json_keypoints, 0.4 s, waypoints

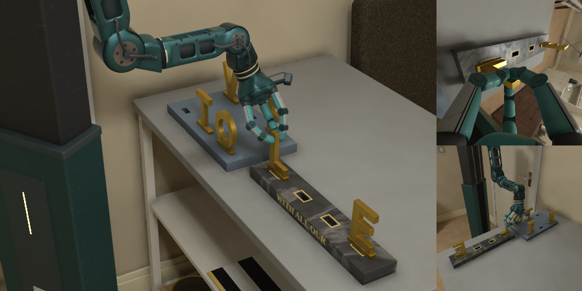R 307 -310 118, -35 -65 -67, -75 -23 62, 4, tips 0 -5 152, 5 3 153, -17 10 151. Base. Camera -932 -859 895, 75 42 -51, 49 -87 -1
{"arm": {"points": [349.5, -231.8, 198.5, 316.3, -307.0, 110.2, 298.5, -312.5, 124.9], "thumb": [0.0, -5.3, 152.4], "index": [5.3, 3.0, 153.0], "middle": [-16.6, 9.6, 150.6]}, "base": [0.0, 0.0, 0.000]}

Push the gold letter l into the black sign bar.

{"arm": {"points": [349.0, -231.3, 196.7, 320.5, -304.7, 104.4, 293.3, -313.2, 126.6], "thumb": [0.0, -8.2, 152.4], "index": [7.2, 4.0, 152.9], "middle": [-30.3, 17.4, 147.8]}}
